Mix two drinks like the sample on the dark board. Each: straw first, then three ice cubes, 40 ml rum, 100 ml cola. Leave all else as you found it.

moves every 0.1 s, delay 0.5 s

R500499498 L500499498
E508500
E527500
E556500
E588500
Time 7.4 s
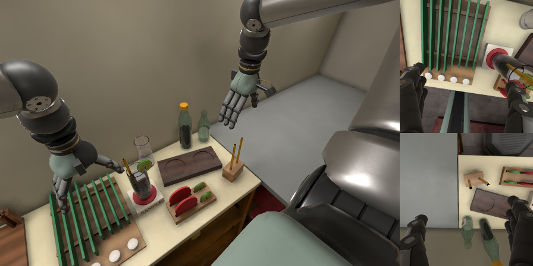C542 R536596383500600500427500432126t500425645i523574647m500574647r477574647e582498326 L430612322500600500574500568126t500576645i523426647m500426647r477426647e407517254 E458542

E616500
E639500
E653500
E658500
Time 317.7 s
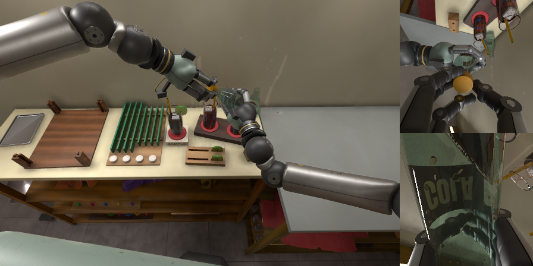C552 R529610381474493596436576489000t500493641i523500642m500505645r477499642e614598281 L509591364573564522486482597024t500516644i523488646m500474646r477510638e390547311 E508552

L501500497531527509500
L501500498524521507500
L501500498517514504500
L502500498513511503500e500496500
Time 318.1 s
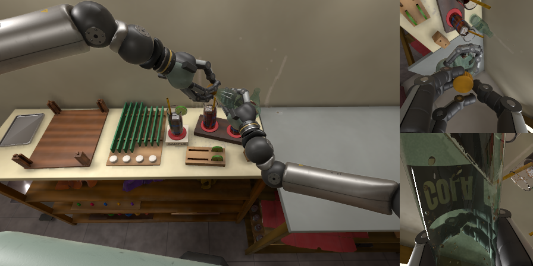C552 R529610381474493596436576489000t500493641i523500642m500505645r477499642e614598281 L510591363573565523538435565024t500516644i523488646m500474646r477510638e391543311 E508552

L501500498513512503500
L501500497515514504500
L501500498517515505500i500514495m500529488
L501501498518516505500
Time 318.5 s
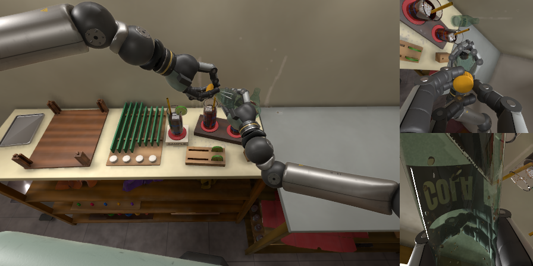C552 R529610381475493596436576489000t500493641i523500642m500505645r477499642e614598281 L510592362572566523564425516024t500516644i523488646m500474646r477510638e391541311 E508552

L501501497518516505500
L501501497517515504500
L501501498517516505500
L500501498517516505500
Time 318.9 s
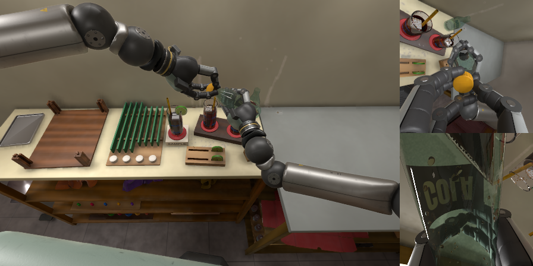C552 R529610381475493596436576489000t500493641i523500642m500505645r477499642e614598281 L510592362572565523569428490024t500516644i523488646m500475646r477510638e391539310 E508552

L501500498517516505500
L501501498516515505500
R500498498500500499500 L500499498497498499500
hold
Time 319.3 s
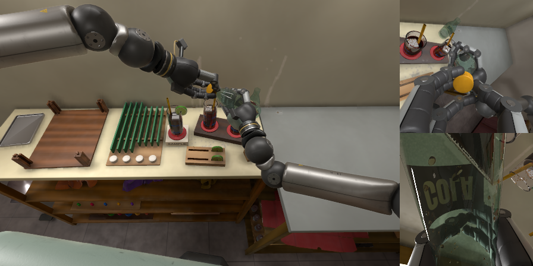C552 R529610381475493597436576489000t500493641i523500642m500505645r477499642e614598281 L510592361572565524568440457024t500516644i523488646m500475646r477510638e390538310 E508552

R500499499
hold
Rt500522488i500494498r500491496
hold
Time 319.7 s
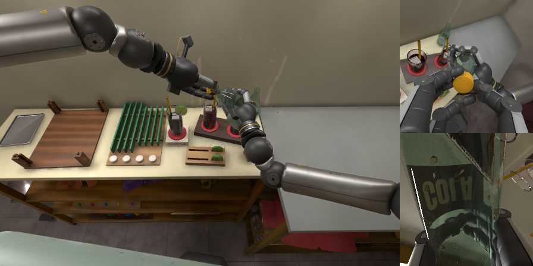C552 R529610381476492597436576490000t500493641i523500642m500505645r477499642e613599281 L509592361572565524562456435025t500517644i523487646m500474646r477510638e390538310 E508552

hold
hold
L500499499501501500500
hold
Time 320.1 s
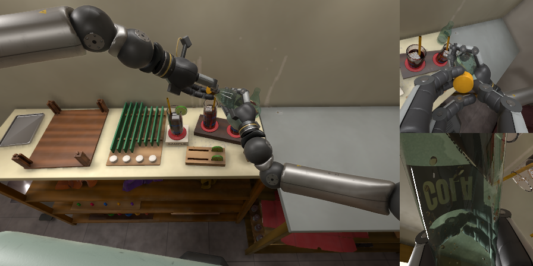C552 R529610381476492597436576491000t500493641i523500642m500505645r477499642e613599281 L509592361572565524565449443024t500517644i523488646m500474646r477510638e390538310 E508552

hold
hold
hold
hold
